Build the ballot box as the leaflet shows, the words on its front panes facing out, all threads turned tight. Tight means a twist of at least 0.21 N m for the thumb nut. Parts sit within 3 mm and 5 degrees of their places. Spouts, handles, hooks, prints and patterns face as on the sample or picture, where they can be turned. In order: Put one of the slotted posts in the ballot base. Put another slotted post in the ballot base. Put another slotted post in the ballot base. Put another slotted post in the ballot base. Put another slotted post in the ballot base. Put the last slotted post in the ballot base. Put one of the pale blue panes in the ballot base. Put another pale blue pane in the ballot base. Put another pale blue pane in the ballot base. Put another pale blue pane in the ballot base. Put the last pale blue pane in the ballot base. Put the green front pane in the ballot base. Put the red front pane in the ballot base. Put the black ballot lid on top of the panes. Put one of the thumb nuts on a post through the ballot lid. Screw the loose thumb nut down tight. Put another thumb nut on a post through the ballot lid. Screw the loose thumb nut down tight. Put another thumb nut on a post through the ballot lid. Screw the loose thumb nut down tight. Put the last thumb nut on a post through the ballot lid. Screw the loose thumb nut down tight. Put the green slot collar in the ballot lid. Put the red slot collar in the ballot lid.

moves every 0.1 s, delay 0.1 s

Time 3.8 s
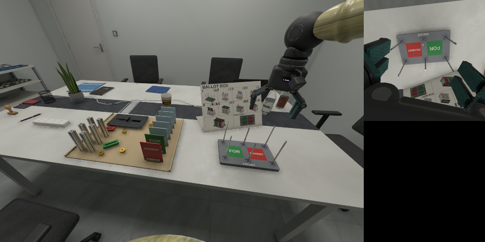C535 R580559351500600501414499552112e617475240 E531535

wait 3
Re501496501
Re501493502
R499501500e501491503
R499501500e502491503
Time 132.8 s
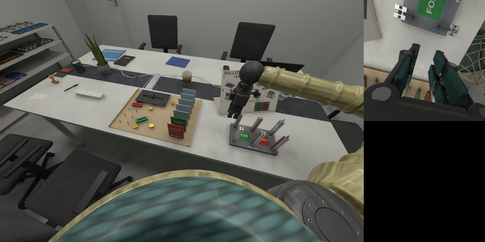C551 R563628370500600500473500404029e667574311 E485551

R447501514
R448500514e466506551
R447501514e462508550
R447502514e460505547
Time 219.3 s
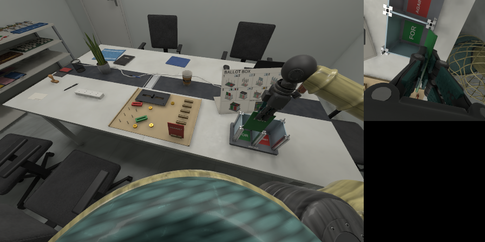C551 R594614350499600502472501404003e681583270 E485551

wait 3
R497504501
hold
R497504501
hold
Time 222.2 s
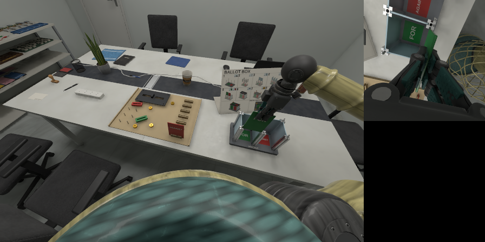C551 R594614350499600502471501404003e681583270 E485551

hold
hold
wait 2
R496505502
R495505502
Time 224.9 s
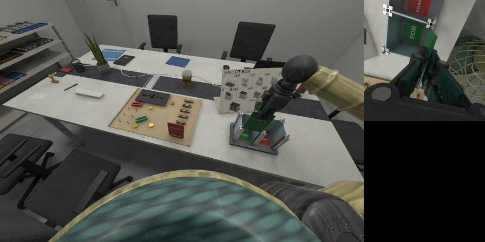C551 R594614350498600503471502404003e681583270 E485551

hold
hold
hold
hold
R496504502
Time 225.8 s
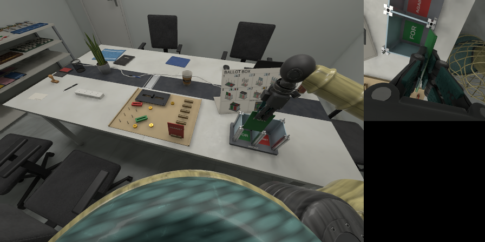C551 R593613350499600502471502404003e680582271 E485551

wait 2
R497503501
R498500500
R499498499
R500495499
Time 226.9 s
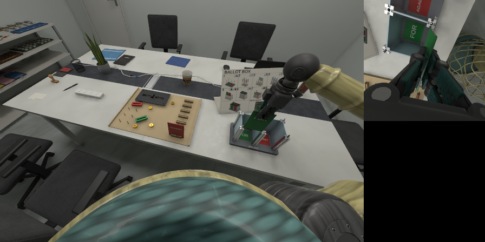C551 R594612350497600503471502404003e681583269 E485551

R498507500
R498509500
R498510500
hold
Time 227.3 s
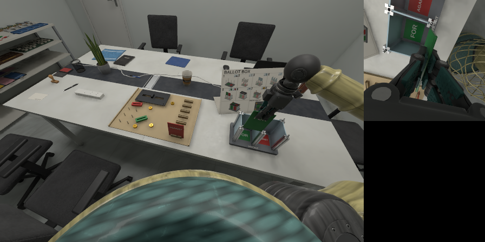C551 R594613350496600504472503404003e681584268 E485551

hold
R497504501
R496504501
R496504501
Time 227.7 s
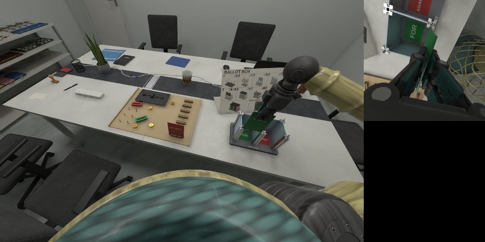C551 R594614350497600503472502404003e681583269 E485551

R496504501
hold
hold
R496505501
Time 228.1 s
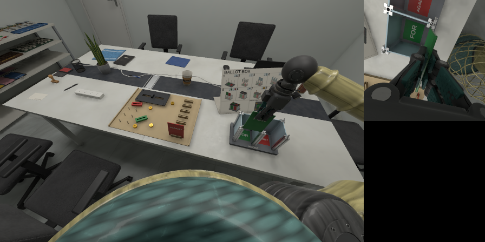C551 R593614350498600503472502404003e681583269 E485551

R495505501
hold
R495505502
hold
hold
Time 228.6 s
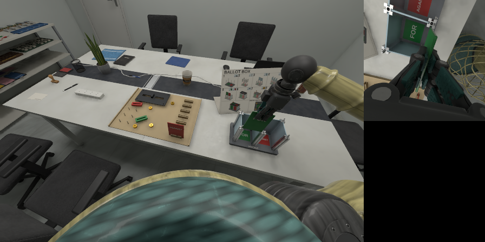C551 R593613350498600503472502404003e680583270 E485551

hold
R497503501
R498500500
R499498500
R500496499
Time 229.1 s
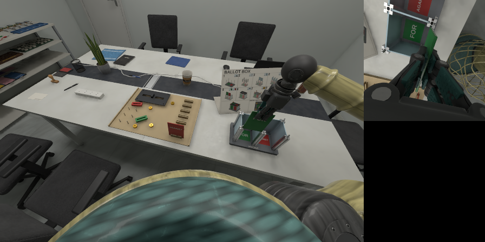C551 R593613350498600503472502404003e681583269 E485551

R500496499
hold
hold
R499502500500501501500
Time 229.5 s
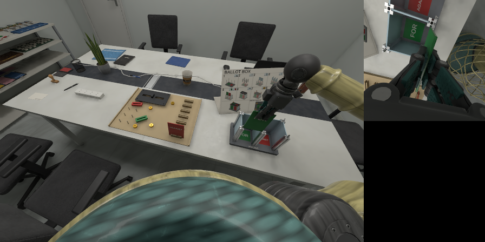C551 R593612350496600503472502404003e681584268 E485551

R499504500501501502500
R499505500501501502500
R499505500
R498504501
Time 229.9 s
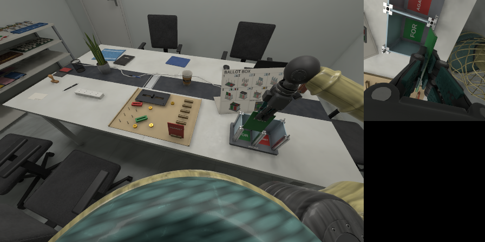C551 R594614350495600504471502404003e681584267 E485551

hold
hold
R497504501
hold
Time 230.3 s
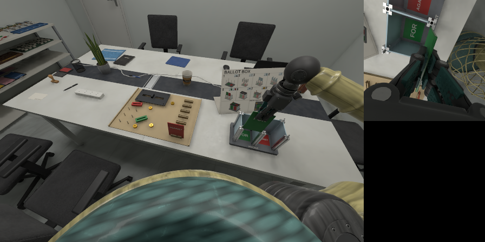C551 R594614350495600504471502404003e681584267 E485551

R496504502
hold
hold
hold
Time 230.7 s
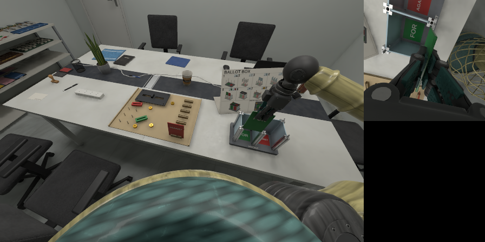C551 R593614350496600503471502404003e681584269 E485551

R496505501
R495505502
R495505502
R495505502
hold
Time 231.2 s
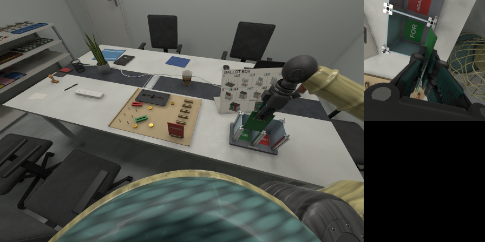C551 R593614350497600503471502404003e681583270 E485551

hold
R497503501
R498500500
R499498500
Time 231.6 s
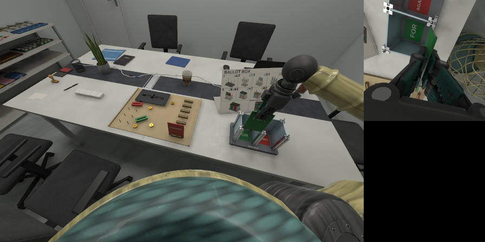C551 R593613350496600503471502404003e681583269 E485551

R500496499
R500496499
hold
hold
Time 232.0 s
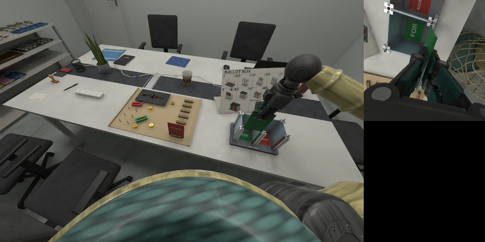C551 R594612350495600504471502404003e681584268 E485551

hold
R499498500500499500500
R500497500499499499500
hold
R500499500500500499500
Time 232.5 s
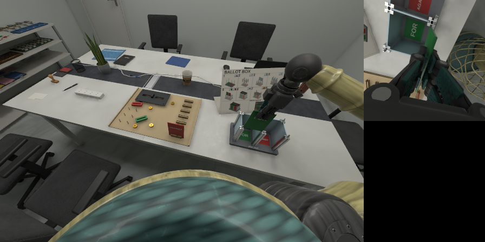C551 R594612350495600503472502404003e681584268 E485551

hold
hold
R500502499500499499500
R501505499
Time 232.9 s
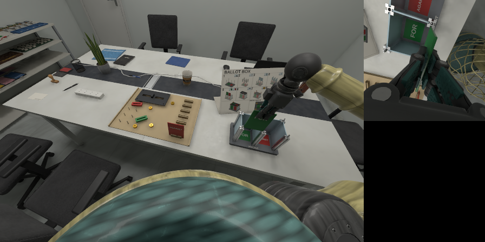C551 R594612350496600503472502404003e681584268 E485551

R501506500
R500505500
hold
hold
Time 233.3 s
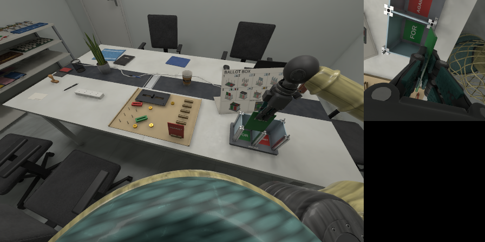C551 R594614350497600503472502404003e681584268 E485551

hold
R501502500
hold
hold
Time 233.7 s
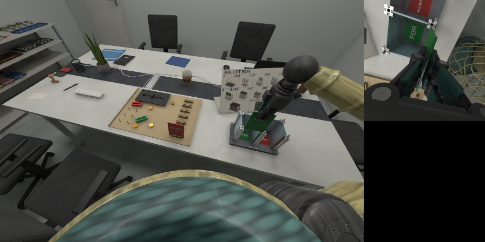C551 R595614350497600503472502404003e681584268 E485551

R501502501
hold
R500502500500500500500
hold
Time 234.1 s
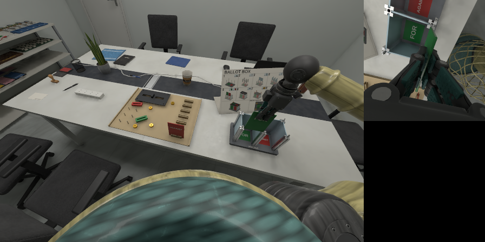C551 R595614350497600503472502404003e681584268 E485551

hold
hold
hold
R499502500
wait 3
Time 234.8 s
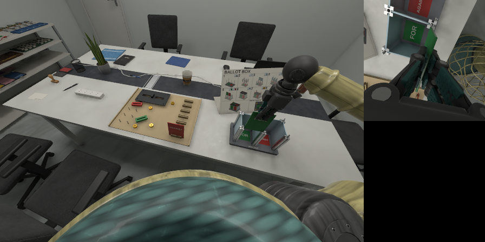C551 R594614350498600503472502404003e681583269 E485551

R500500499
R500497499
R500495500
R499494500
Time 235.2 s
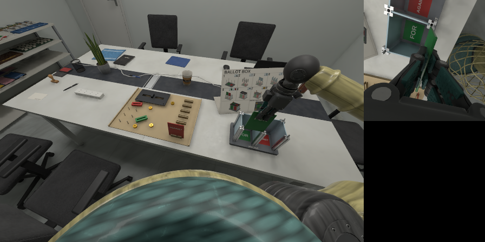C551 R594613350497600503472502404003e681584268 E485551

hold
hold
hold
R499501499
R498504499500500501500
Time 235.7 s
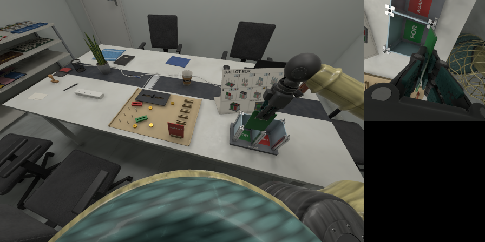C551 R594612350497600503472502404003e681584268 E485551

R498505499
R499505499
hold
hold
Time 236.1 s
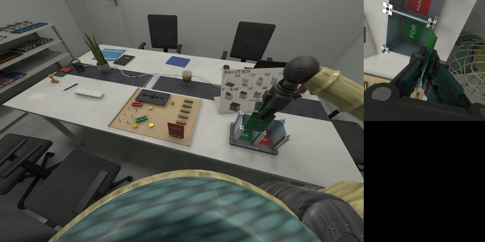C551 R594614349496600503472502404003e681584267 E485551

hold
R500505500
R500511500
R499518500
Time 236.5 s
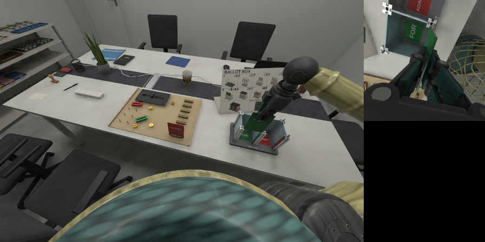C551 R594616349496600503472502404003e681584267 E485551

R499524500
R500527500
R499528499
R499527500
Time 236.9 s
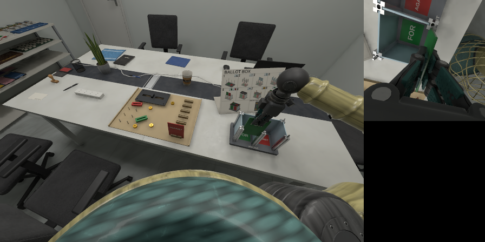C551 R594627350496600503472502404003e681585265 E485551

R500527500
R500527499
R500525499
R499520500
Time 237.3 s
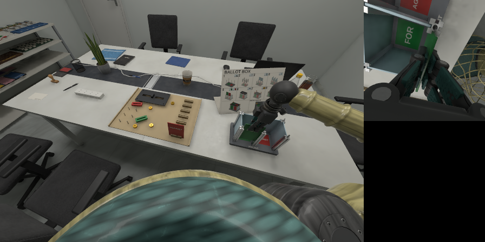C551 R594639350496600503472502404003e681585264 E485551

R499514500
R500509500
R500507499
hold
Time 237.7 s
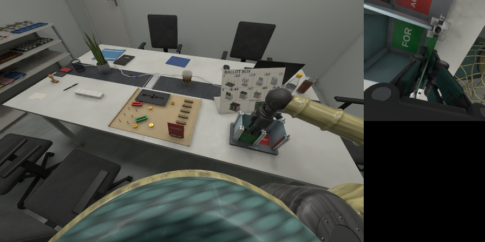C551 R594646350496600503472502404003e681585264 E485551

hold
R499500500
hold
R499500500500500500522
hold
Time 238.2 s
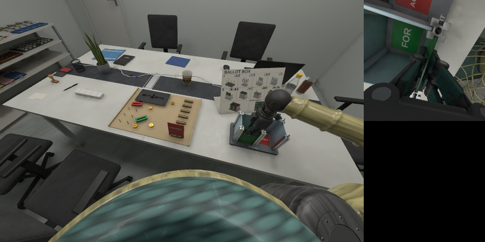C551 R594646350496600503472502404004e681585264 E485551

hold
hold
hold
hold
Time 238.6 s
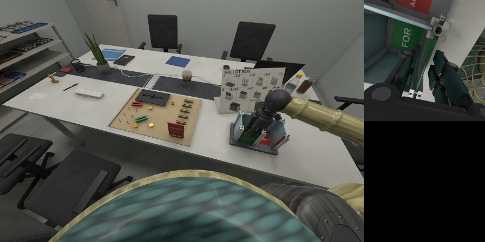C551 R594646350496600503472502404028e681585264 E485551

hold
hold
R500494500
R500486500
R499475500
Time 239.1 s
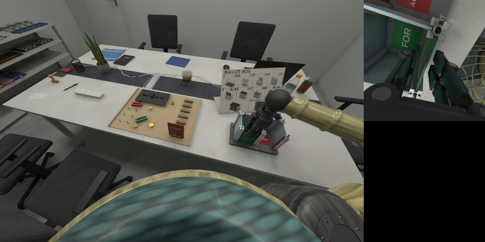C551 R594644350496600503472502404028e681585263 E485551

R499465500
R497462502
R493466504
R484476510500500499500
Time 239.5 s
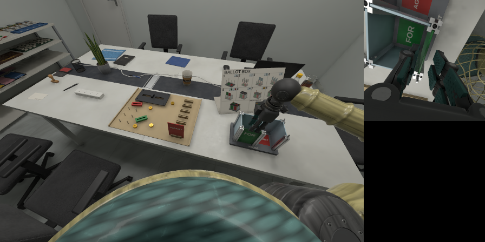C551 R593630350496600503472502404028e681584266 E485551

R474487516499500498500
R465496522498500498500
R458500525498500499500
R453501523499500499500
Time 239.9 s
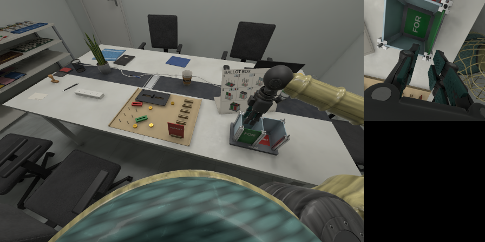C551 R581625358498600501473501404028e676575289 E485551

R451501520499500498500e476478563
R449501514
R448502509
R448501503
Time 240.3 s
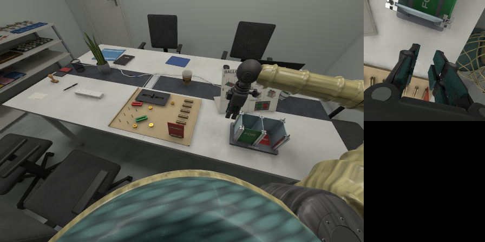C551 R559625366501600500472500404028e665565315 E485551

R447501498
R447501495e464486545
R447502495e462489544
R447502495e459490543
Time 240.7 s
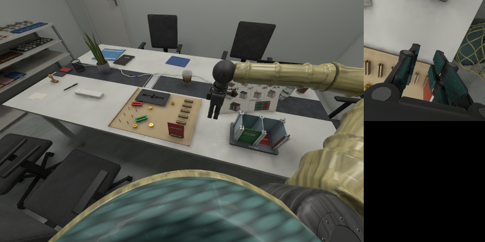C551 R536626366501600500473500404028e649559336 E485551

R447501495e456489541
R448501495e454490538
R448502495e452492536
R449502495e451493533
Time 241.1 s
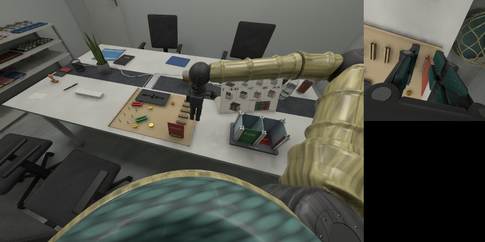C551 R513627364501600500473500404028e628554354 E485551

R453502496e454494528
R463507496e463498521
R474512497e472504515
R486514499
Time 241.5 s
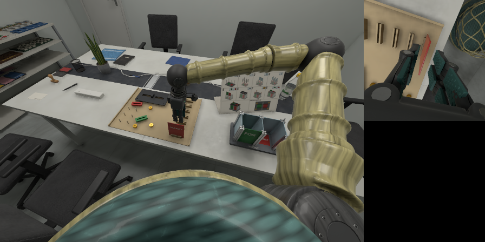C551 R494629362500600500473500404028e611553364 E485551

R495513500
R499508500
hold
hold
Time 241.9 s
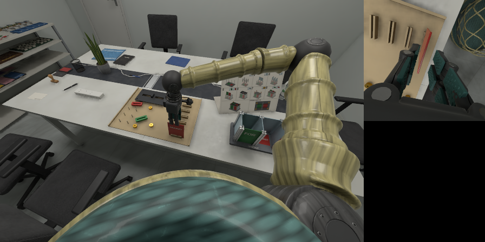C551 R492634362500600500473500404028e610555365 E485551

R500503500
R500508500
R499515501
R499521502500500499500e496512504
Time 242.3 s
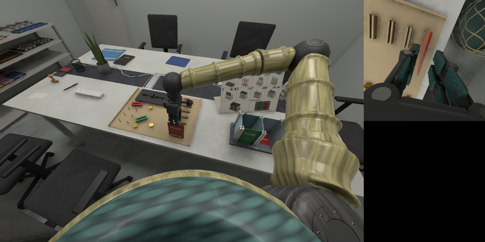C551 R492637362500600500473500404028e609556366 E485551

R500523502e496515504
R500521501
R500516500
R499511499
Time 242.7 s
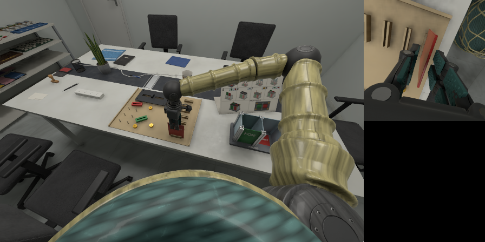C551 R492647363500600500473500404028e608561367 E485551

hold
R500501500
R500500500500500500472
hold
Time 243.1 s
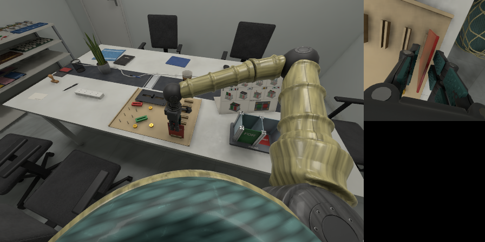C551 R491648363500600500473500404028e607562367 E485551

hold
hold
hold
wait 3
R500496499
